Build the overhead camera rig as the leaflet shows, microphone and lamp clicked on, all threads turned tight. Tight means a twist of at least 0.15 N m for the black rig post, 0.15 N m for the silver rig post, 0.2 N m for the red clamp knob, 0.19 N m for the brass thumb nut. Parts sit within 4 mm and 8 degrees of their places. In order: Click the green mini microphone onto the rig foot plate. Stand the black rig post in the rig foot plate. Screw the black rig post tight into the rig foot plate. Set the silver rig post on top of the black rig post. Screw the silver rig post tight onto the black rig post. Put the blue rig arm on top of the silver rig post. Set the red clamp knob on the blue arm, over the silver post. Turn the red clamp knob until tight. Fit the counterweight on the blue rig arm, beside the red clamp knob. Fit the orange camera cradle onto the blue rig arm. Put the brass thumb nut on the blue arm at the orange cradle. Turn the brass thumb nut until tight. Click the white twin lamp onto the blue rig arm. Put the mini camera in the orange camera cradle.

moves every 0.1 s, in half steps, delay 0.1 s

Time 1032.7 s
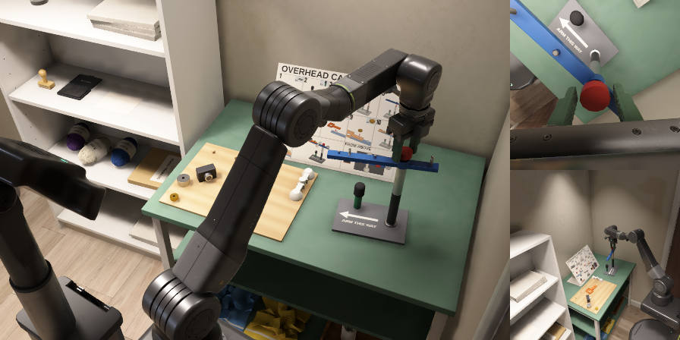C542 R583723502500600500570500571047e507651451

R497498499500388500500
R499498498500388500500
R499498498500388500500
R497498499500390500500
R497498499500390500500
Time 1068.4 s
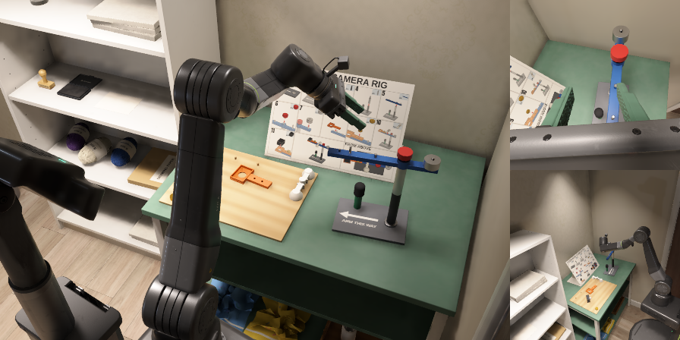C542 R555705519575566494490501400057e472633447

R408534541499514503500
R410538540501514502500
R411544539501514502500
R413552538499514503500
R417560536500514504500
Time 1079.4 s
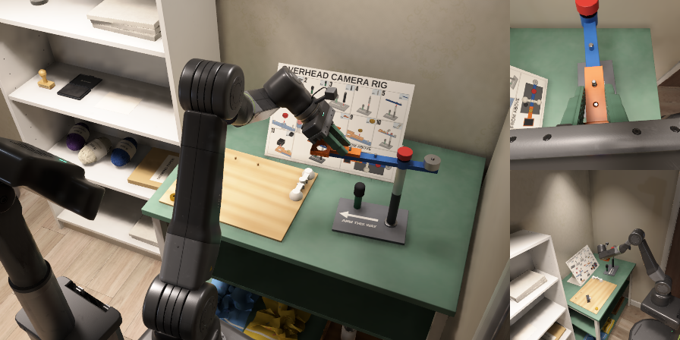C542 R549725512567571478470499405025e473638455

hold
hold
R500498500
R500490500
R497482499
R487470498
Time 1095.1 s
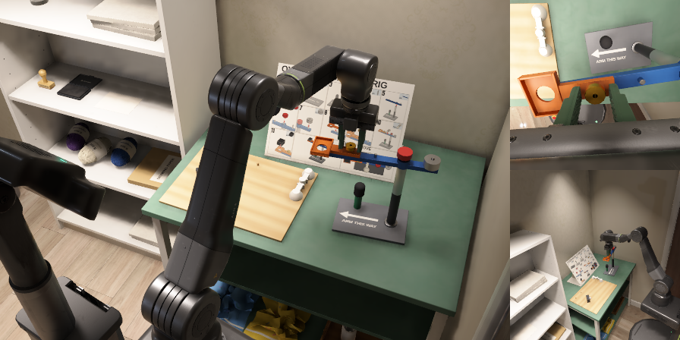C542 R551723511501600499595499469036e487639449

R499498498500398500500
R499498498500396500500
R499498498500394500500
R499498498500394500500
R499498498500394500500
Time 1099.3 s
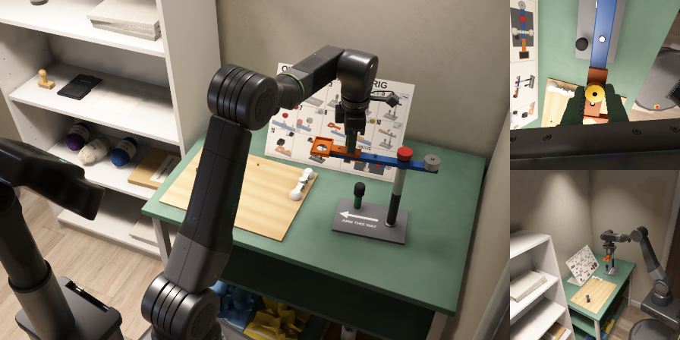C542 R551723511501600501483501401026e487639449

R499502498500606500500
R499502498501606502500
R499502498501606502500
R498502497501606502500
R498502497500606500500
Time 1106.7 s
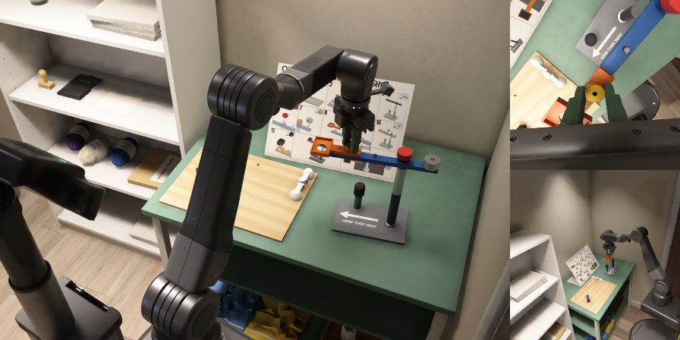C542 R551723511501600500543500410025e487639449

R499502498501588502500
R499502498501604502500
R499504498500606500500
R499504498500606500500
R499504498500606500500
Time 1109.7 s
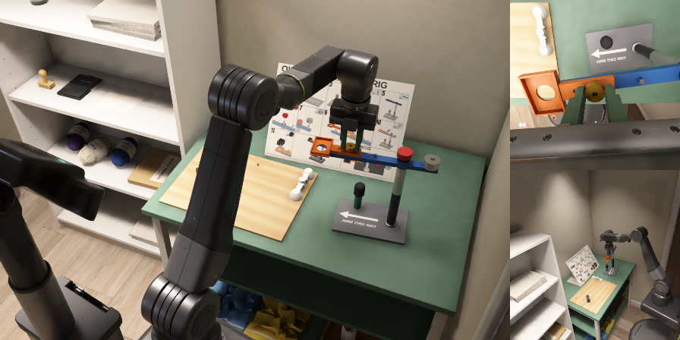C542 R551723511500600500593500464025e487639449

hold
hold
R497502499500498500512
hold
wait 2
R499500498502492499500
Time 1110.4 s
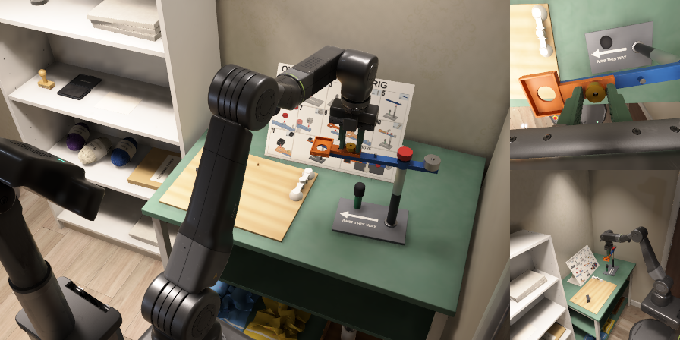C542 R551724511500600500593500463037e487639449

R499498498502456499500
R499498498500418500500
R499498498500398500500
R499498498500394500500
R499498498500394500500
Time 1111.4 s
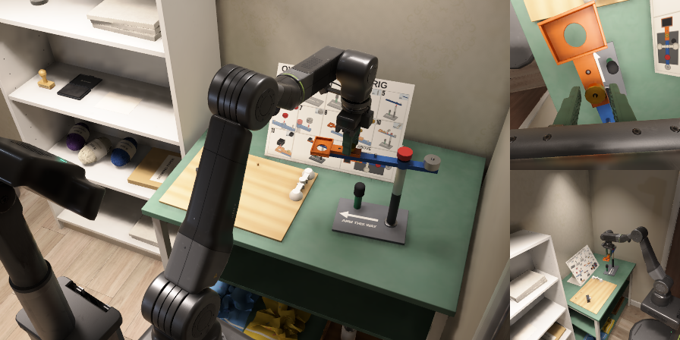C542 R551723511501600500543499590037e487639449

R499500498500394500500
R499498498500394500500
R499498498499394498500
R499498498499394498500
R497498499500394500500
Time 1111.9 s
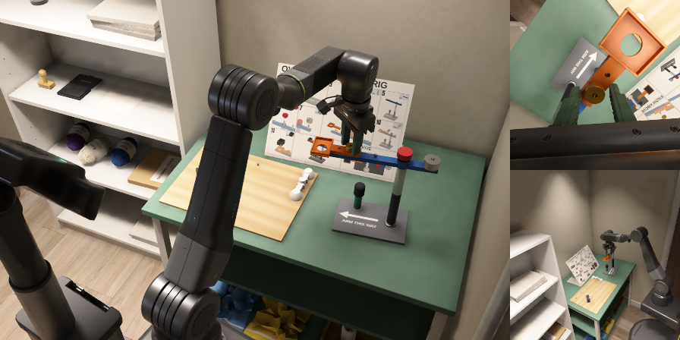C542 R551724511501600500440500580037e487639449

R499498498500396500500
R499498498499396498500
R499498498499394498500
R497498499500394500500
R499498498500394500500
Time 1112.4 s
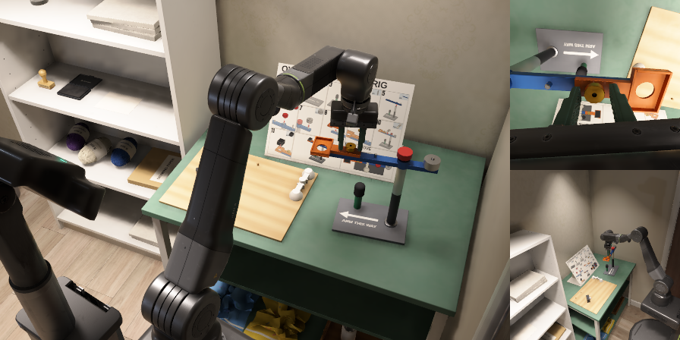C542 R551723511501600500400501494037e487639449

R499498498500394500500
R499498498499394498500
R499500498499394498500
R499498498500394500500
R499498498500394500500
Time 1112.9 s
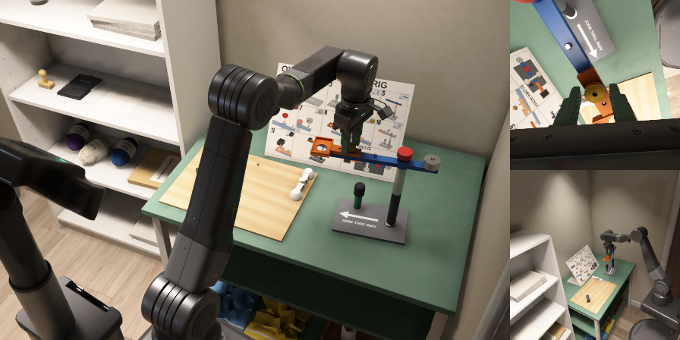C542 R551723511500600500450500413037e487639449

R499498498500394500500
R497498499500394500500
R499498498500402500500
R499498498500438500500
hold
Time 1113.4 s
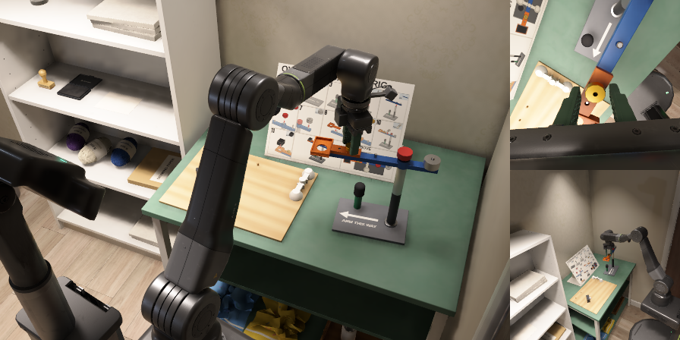C542 R551723511500600500539500408037e487639449

hold
R499500498502500499463
hold
R498498497500500500500
hold
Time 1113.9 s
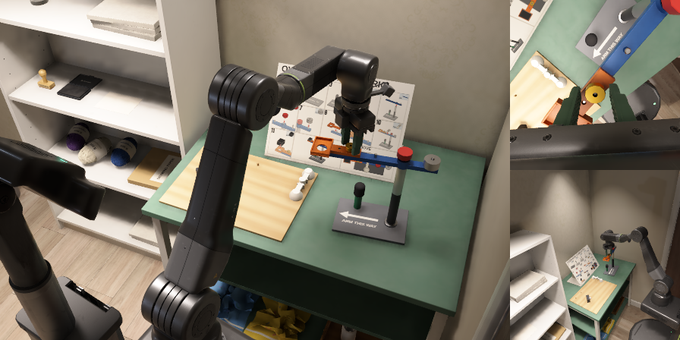C542 R551723511500600501543500410037e487639449

hold
hold
hold
hold
R499500498500544500500
R499500498500588500500
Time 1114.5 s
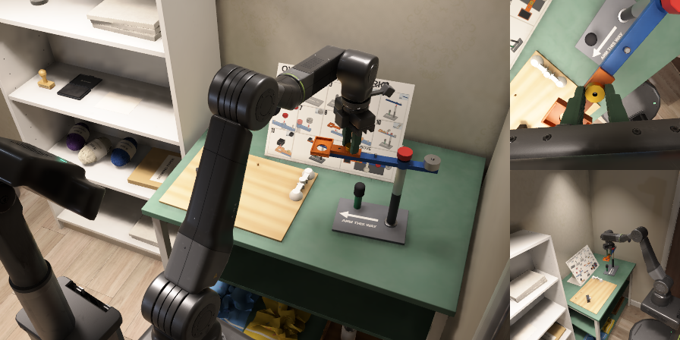C542 R551723511500600500540500408026e487639449

R499502498500604500500
R499502498500606500500
R499502498500606500500
R499502498500606500500
R499502498500606500500
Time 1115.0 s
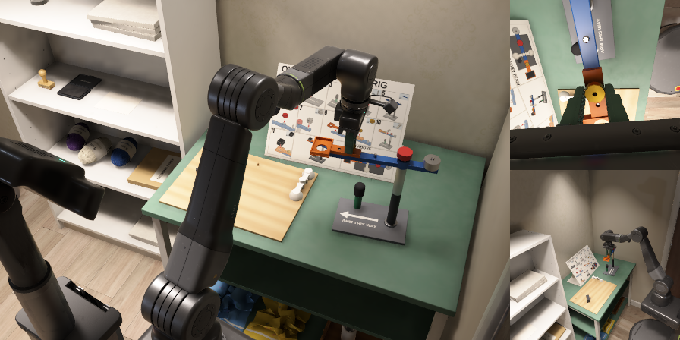C542 R551723511501600500447500415026e487639449

R499502498500606500500
R499502498501606502500
R498502497501606502500
R498502497500606500500
R498502497500606500500
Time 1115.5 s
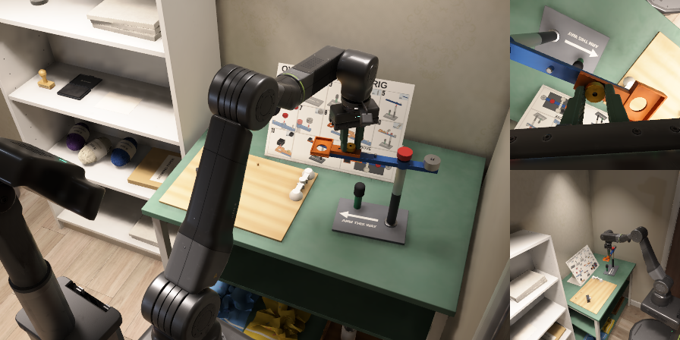C542 R551723511501600500400501498026e487639449

R499502498500606500500
R498502497501606502500
R496502498501606502500
R497502499500606500500
R497502499501606502500
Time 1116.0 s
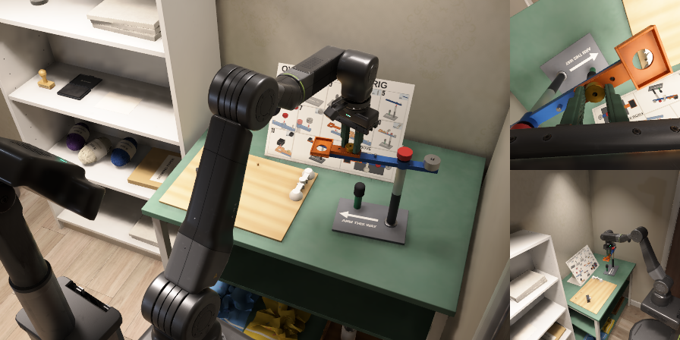C542 R551723511501600500443500582026e487639449

R496502498503606501500
R497502499500606500500
R497502499501606502500
R497502499503606501500
R497502499503606501500
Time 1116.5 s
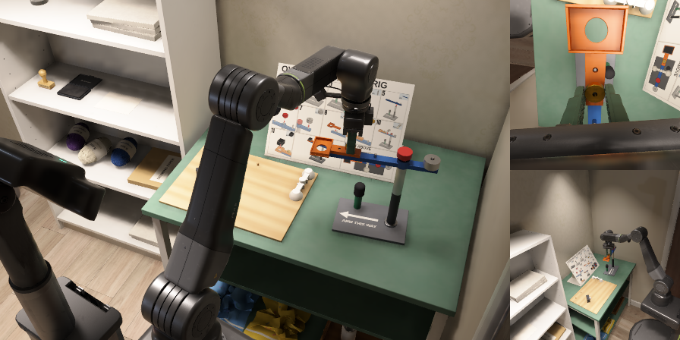C542 R551723511500600500528500596026e487639449

R497502499500606500500
R497502499500606500500
R497502499502606499500
R497502499502606499500
R497502499502606499500
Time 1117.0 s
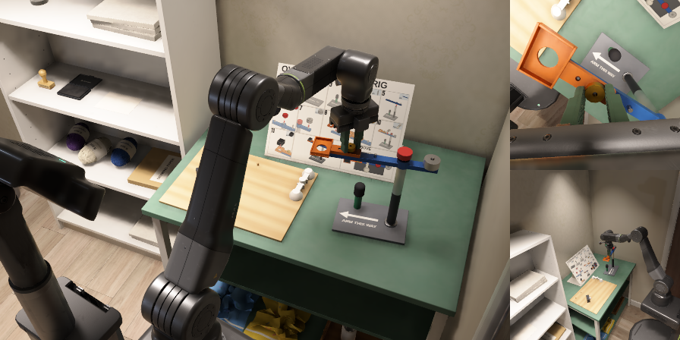C542 R551723511500600500598500520026e487639449

R498502501502598499500
R498502501502562499500
hold
hold
R497502499500500500500
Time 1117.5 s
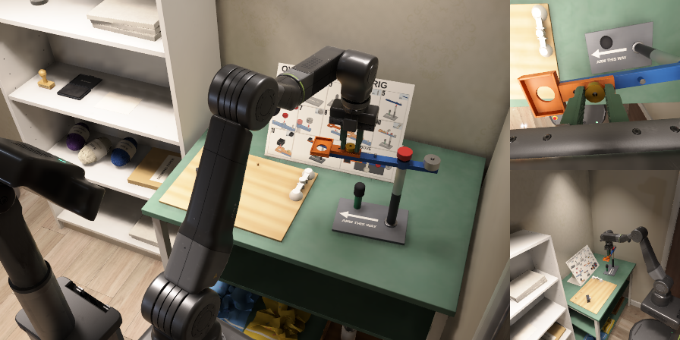C542 R551723511500600500593500463026e487639449

hold
hold
R497502499500498500511
hold
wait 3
R499500498
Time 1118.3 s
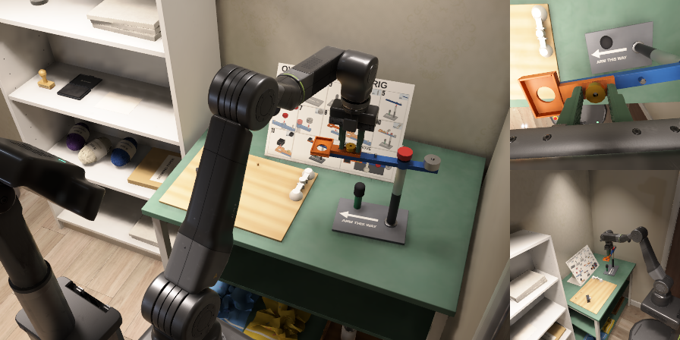C542 R551724511500600500593500463037e487639449

R499498498500492500500
R499498498500454500500
R499498498500412500500
R499498498500392500500
R499498498500390500500
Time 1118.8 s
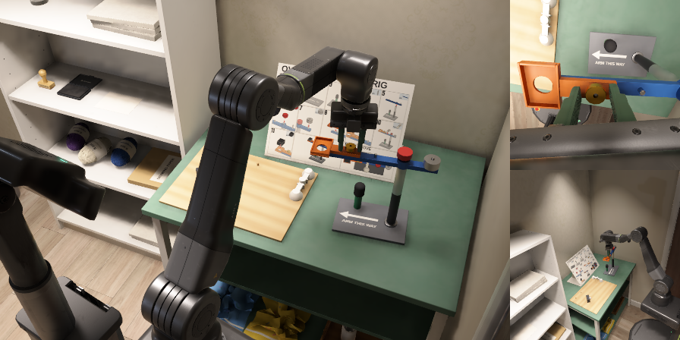C542 R551724511500600500600500507037e487639449

R499498498500390500500
R499498498500388500500
R499498498500388500500
R499498498500388500500
R499498498500388500500
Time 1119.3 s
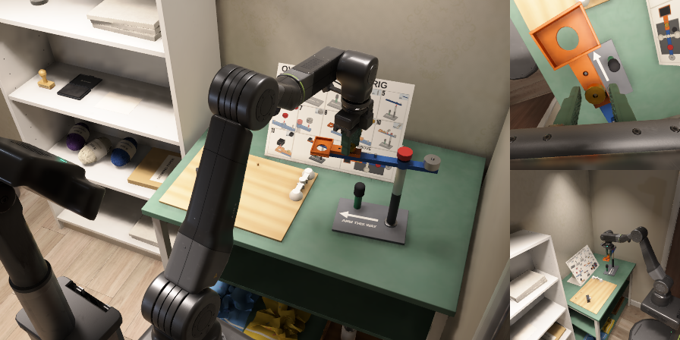C542 R551724511500600500545500589037e487639449

R499498498500390500500
R497498499500390500500
R497498499500388500500
R499498498500388500500
R499498498500388500500
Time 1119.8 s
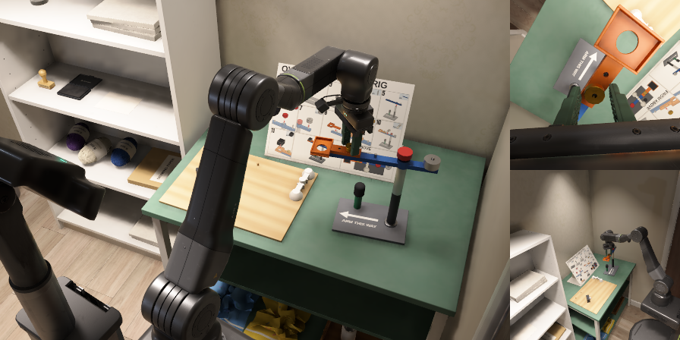C542 R551724511500600500446500584037e487639449

R499498498499390498500
R499498498499390498500
R499498498500388500500
R499500498500388500500
R499500498500388500500
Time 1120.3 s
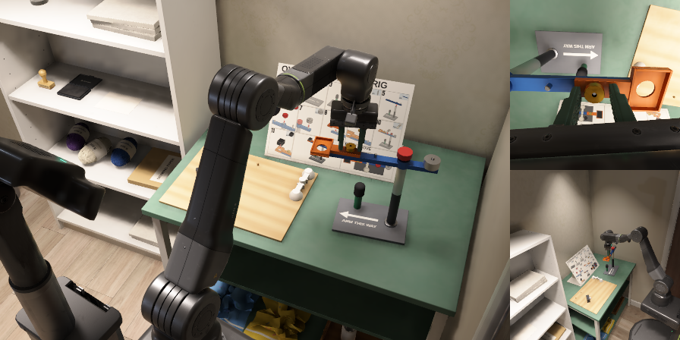C542 R551723511500600500400500496037e487639449

R497498499500388500500
R499498498500390500500
R499498498500390500500
R499498498500388500500
R499498498502388499500
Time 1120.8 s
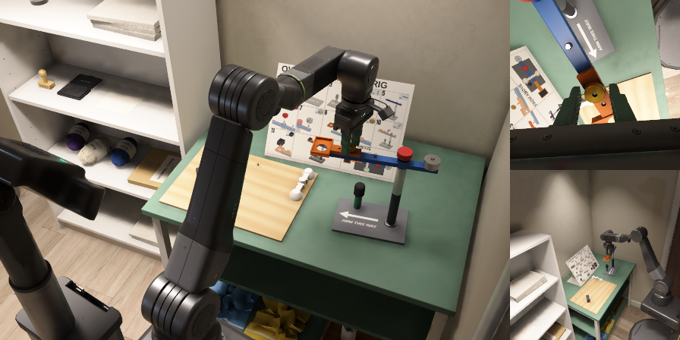C542 R551724511500600500452500412037e487639449

R499498498502388499500
R499498498499390498500
R497498499499390498500
R497498499500396500500
R499498498500434500500
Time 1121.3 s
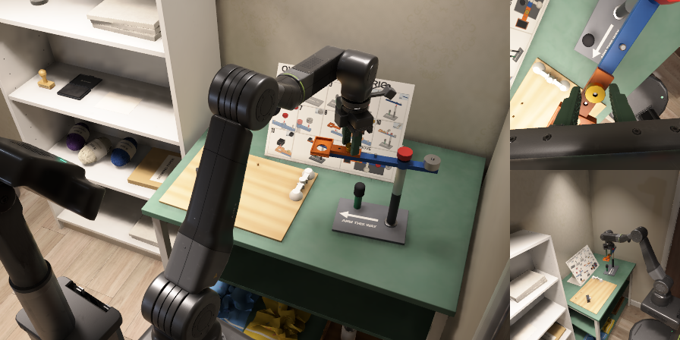C542 R551723511500600500551500414037e487639449

R499498498500476500500
hold
R499498498500500500463
hold
hold
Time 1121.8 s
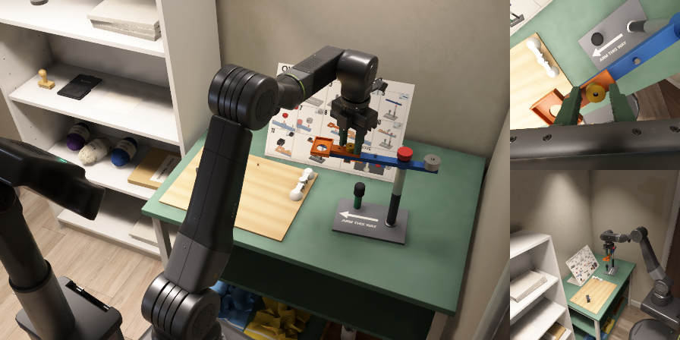C542 R551723511500600500567500426035e487639449

hold
hold
hold
R499500498502542499500
R499502498502584499500
R499504498500600500500
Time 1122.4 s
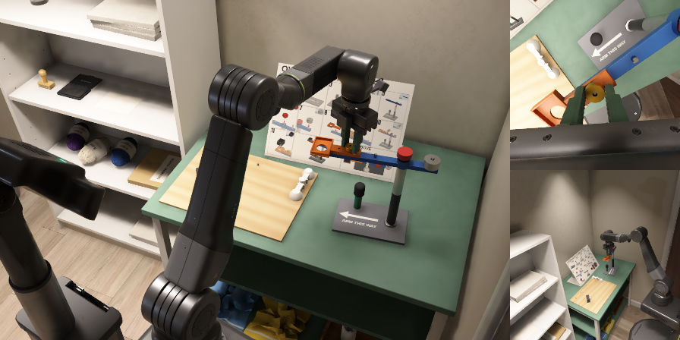C542 R551723511500600500550500413026e487639449

R499504498500602500500
R499504498500602500500
R499504498501602502500
R499504498501602502500
R499504498500602500500
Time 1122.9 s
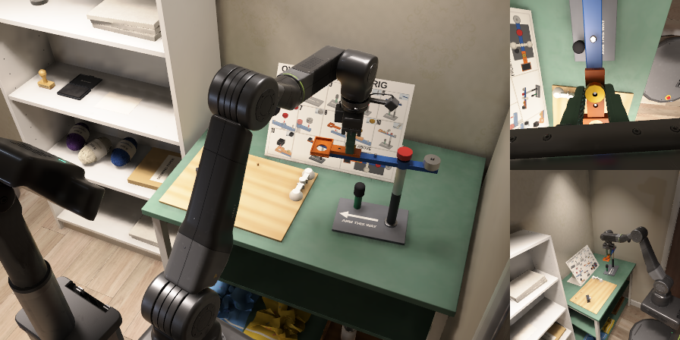C542 R551723511500600500459500409026e487639449

R499504498500602500500
R498504497500600500500
R498504497500600500500
R499504498500602500500
R499504498500602500500
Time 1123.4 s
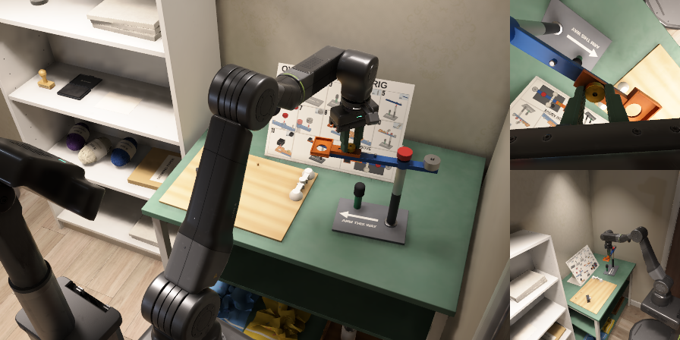C542 R551723511500600500402500480026e487639449

R498504497500602500500
R498504497500602500500
R498504497500602500500
R498504497500602500500
R498504497500602500500
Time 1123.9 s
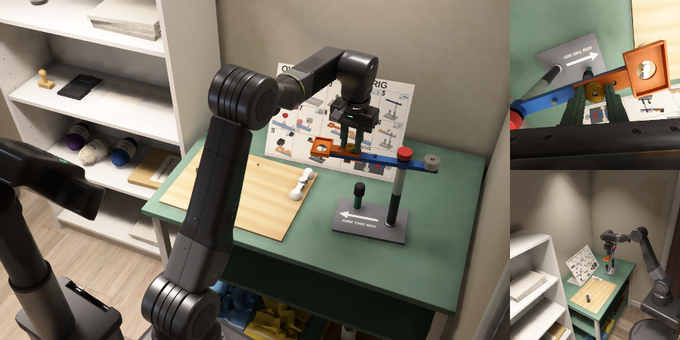C542 R551723511501600500426500567026e487639449

R497504499501604502500
R499504498501604502500
R499502498500604500500
R499502498500598500500
R499502498500562500500
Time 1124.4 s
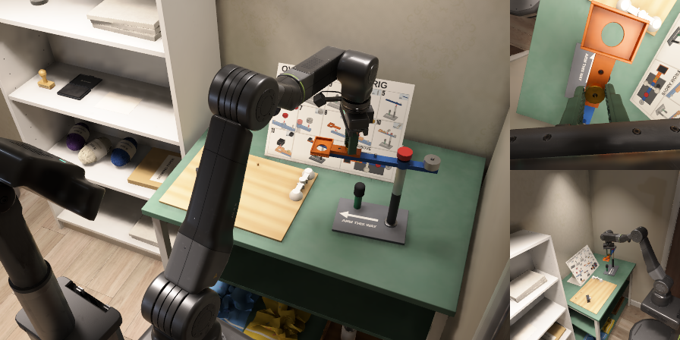C542 R551724511500600500502500600026e487639449

hold
R498502497500506500500
hold
hold
R499502498500502500518
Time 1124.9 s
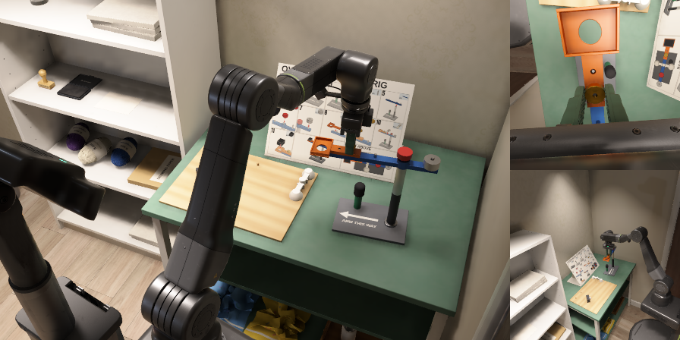C542 R551724511500600500528500596025e487639449

hold
hold
hold
R499496498
R498490497
R497482499
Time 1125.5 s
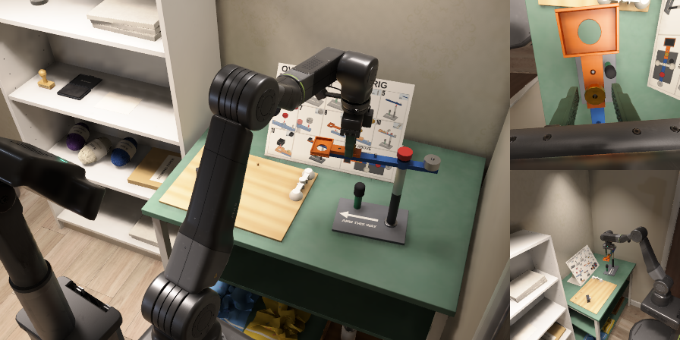C542 R551724511500600500529500596043e487639449

R498470504500498500500
R498462513502494499500
R497460530502490499500
R495464550501484497500
R490480573502476496500
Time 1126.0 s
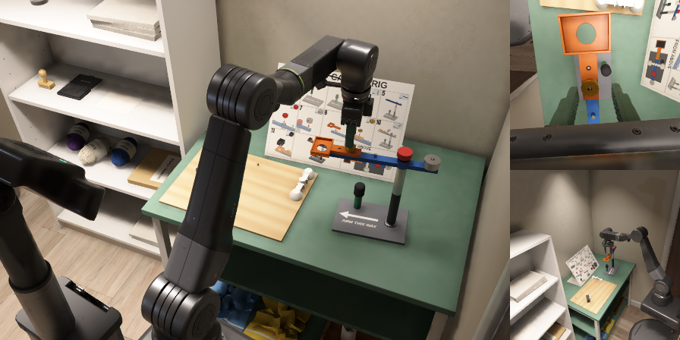C542 R551715516501600501524499597043e487640452

R482492587504472495497
R472504594504470495500
R466512595506468494500
R458522590506466494500
R453530584506466494500
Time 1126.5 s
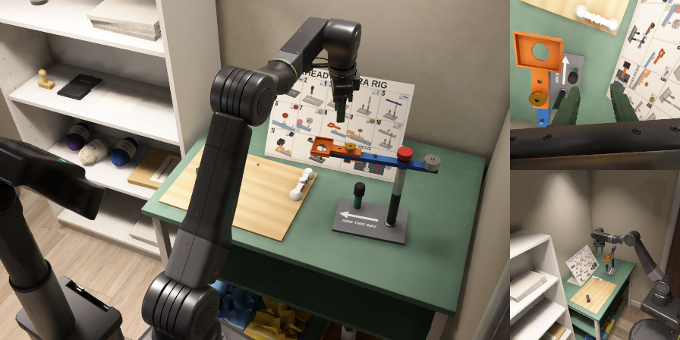C542 R546715538504600504499496600040e486648463

R446540574506468494500
R443550564504468495500
R440560552504468495500
R443570541507468496500
R446578527507468496500
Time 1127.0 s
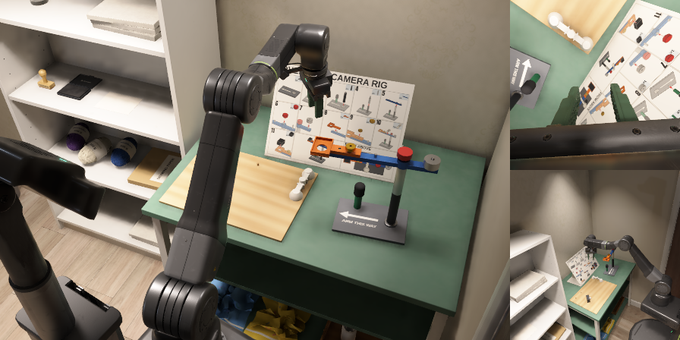C542 R530730559507599510466493594040e479655474

R452582517504466495500
R470580513505466492500
R489576509507468491500
R509570499505468490500
R520564486505466490500
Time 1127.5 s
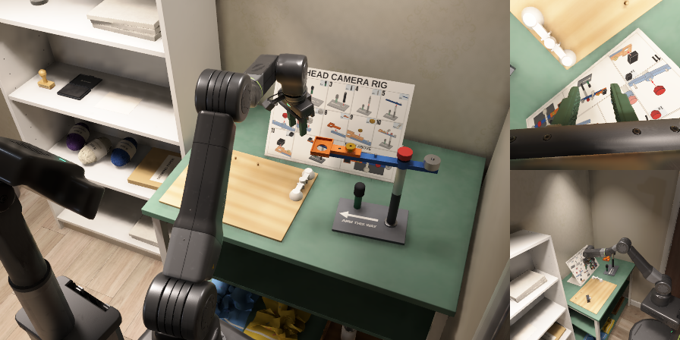C542 R522749563509598517441492580040e476657477

R522556466507466489500
R518548448508468486500
R505538434508468486500
R496532428506470487500
R493522434504476491500
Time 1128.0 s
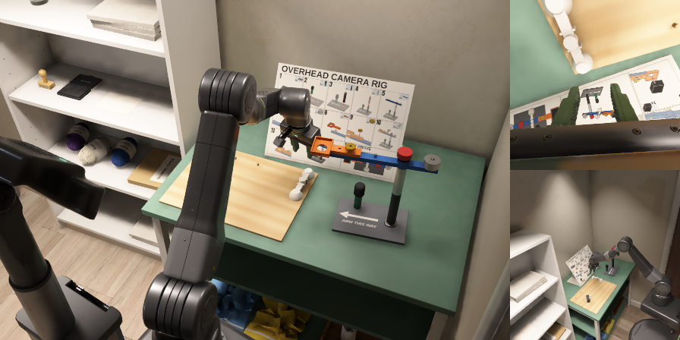C542 R525765552514595527417497555040e478653472

R492516449503482493500
R494510466501488495500
R496504481501492497500
R497500490
R498500497500500500500
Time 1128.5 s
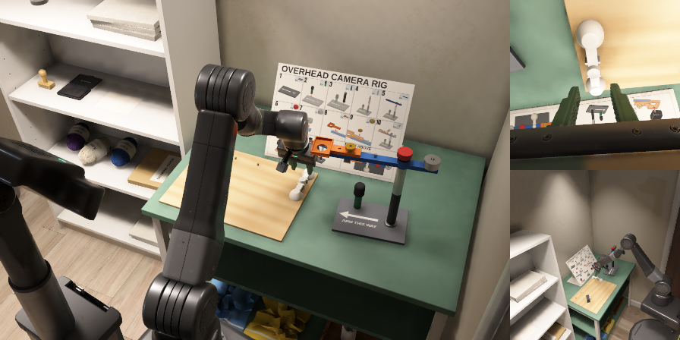C542 R524769542515594531410500543040e478649469

R499498498
hold
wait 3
R502498499
hold
hold
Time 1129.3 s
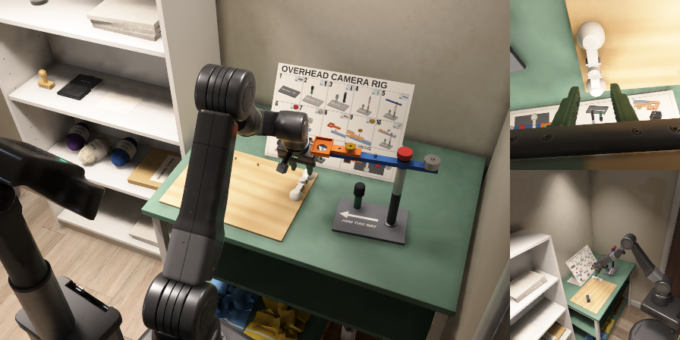C542 R524769542515594531410500543040e478649469

hold
R501508502
R502520503
R504534507
R506540510
R505540509
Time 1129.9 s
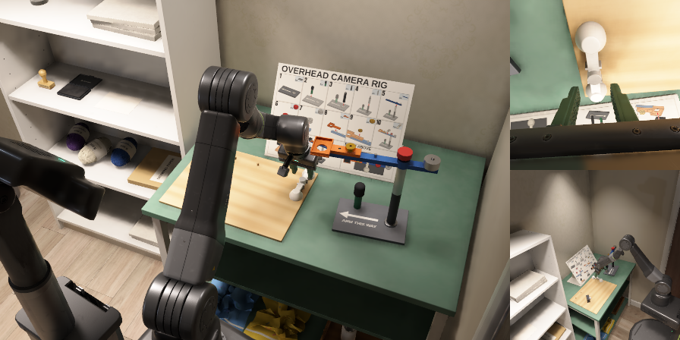C542 R525776544515594531410500543040e479654473

R502532503
R500520500
R500510500
hold
hold
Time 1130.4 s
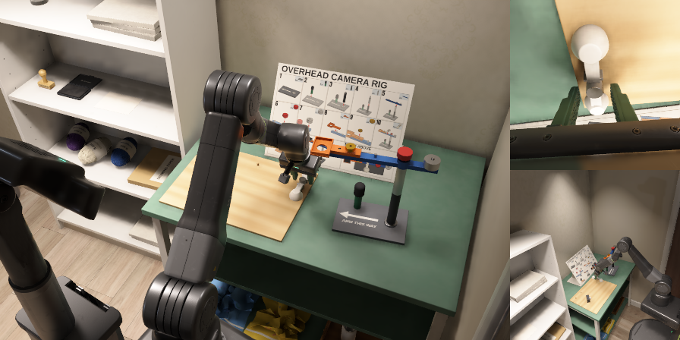C542 R525781544515594531410500544040e481657476

R499500498500500500460
hold
hold
hold
hold
